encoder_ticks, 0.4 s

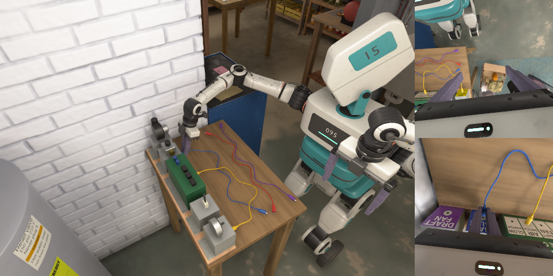R joints 112 60 -115 78 96 -73 22, 574 -445 58, 26 -3 -97, 9 100 0, 13. L joints 146 37 -107 84 133 -113 49, 390 215 344, 0 0 -100, 0 100 0, 128. Torso joints 299. Base. Camera 935 356 994, -38 -61 -70, -82 56 -5
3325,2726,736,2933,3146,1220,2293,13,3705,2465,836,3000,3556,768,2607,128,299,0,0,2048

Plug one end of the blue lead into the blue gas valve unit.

3316,2695,729,2881,3165,1239,2269,0,3702,2463,835,2998,3554,769,2606,128,300,0,0,2048
